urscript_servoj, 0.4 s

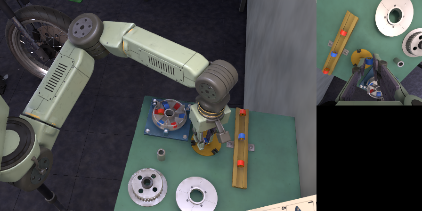R joints -57 111 78 103 67 96 30, 694 16 956, 1 0 -100, -98 -19 -1, 19. Torso joints 595. Base. Camera 509 -368 1694, 9 57 -82, 99 -17 -1
servoj([-1.0035, 1.9391, 1.3628, 1.7955, 1.1682, 1.6751, 0.5280])
rq_move(214)
set_torso([0.595])
set_base([0.000, 0.000, 0.0000])

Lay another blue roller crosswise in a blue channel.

servoj([-1.2569, 1.9478, 1.3038, 1.9517, 1.1197, 1.6669, 0.3035])
rq_move(224)
